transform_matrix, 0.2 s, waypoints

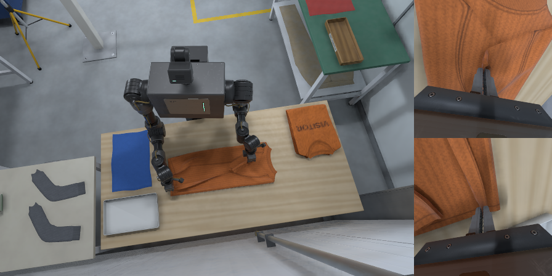R 472 -141 34, 25 4 -97, 96 15 25, 4. L 281 348 41, 23 4 -97, 96 16 23, 4. Base. Camera 660 162 1590, -32 -6 -95, -3 100 -5
right matrix: -0.158 0.956 0.248 0.472 0.987 0.153 0.040 -0.141 0.001 0.251 -0.968 0.034; gripper: 0.004
left matrix: -0.162 0.959 0.230 0.281 0.987 0.158 0.038 0.348 0.000 0.234 -0.972 0.041; gripper: 0.004
base: 0.000 0.000 0.000

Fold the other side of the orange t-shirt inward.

right matrix: -0.159 0.964 0.213 0.471 0.987 0.155 0.034 -0.142 0.000 0.215 -0.977 0.033; gripper: 0.000
left matrix: -0.162 0.964 0.213 0.278 0.987 0.158 0.036 0.348 0.001 0.216 -0.976 0.040; gripper: 0.000
base: 0.000 0.000 -0.001
